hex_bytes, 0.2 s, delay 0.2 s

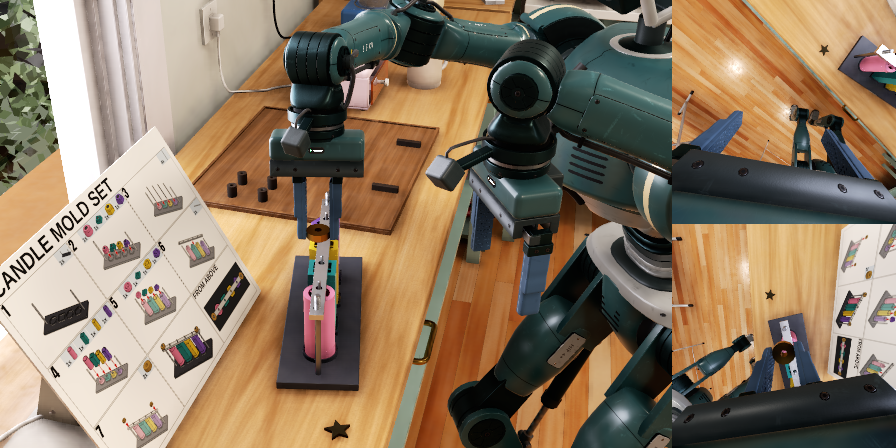R -21 555 916, 0 98 -17, -100 1 4, 28. L 175 502 747, 0 100 0, -25 0 97, 110. Base. Camera 786, 0 51 86, 100 0 0

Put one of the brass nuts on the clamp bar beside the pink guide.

7E17F6915800800800D80800800800800800800000800800800
